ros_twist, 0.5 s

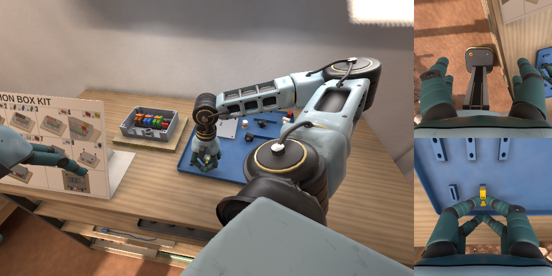R 289 -389 39, -1 5 -100, -96 -29 0, 2, tips 18 -9 130, 19 9 131, -19 4 130, -19 -5 130. L 409 -53 266, 0 0 -100, 0 -100 0, 112, tips 19 66 131, 19 -66 131, -19 -66 131, -19 66 131. Base. Head -59 45. Camera 94 -72 542, 36 -60 -71, -86 -51 0

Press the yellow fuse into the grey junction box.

right_twist: {linear: {x: 0.011, y: -0.006, z: 0.080}, angular: {x: 0.00, y: 0.00, z: 0.09}}
right_gripper: {position: 0.000}
right_thumb: {thumb_x: 0.000, thumb_y: 0.000, thumb_z: 0.000}
right_index: {index_x: 0.000, index_y: 0.000, index_z: 0.000}
right_middle: {middle_x: 0.000, middle_y: 0.000, middle_z: 0.000}
right_ring: {ring_x: 0.000, ring_y: 0.000, ring_z: 0.000}
left_twist: {linear: {x: 0.000, y: 0.000, z: 0.000}, angular: {x: 0.00, y: 0.00, z: 0.00}}
left_gripper: {position: 0.112}
left_thumb: {thumb_x: 0.000, thumb_y: 0.000, thumb_z: 0.000}
left_index: {index_x: 0.000, index_y: 0.000, index_z: 0.000}
left_middle: {middle_x: 0.000, middle_y: 0.000, middle_z: 0.000}
left_ring: {ring_x: 0.000, ring_y: 0.000, ring_z: 0.000}
cmd_vel: {linear: {x: 0.000, y: 0.000}, angular: {z: 0.000}}
head: {pan: 0.00, tilt: 0.00}
